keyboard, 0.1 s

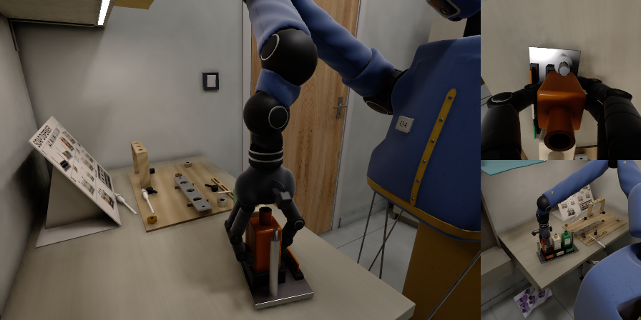R 46 326 429, 1 100 0, -97 1 -24, 46, tips 0 -34 176, 15 34 178, -15 34 178. Base. Camera 401, 0 31 95, 100 0 0

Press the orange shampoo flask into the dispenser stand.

> f2 x15
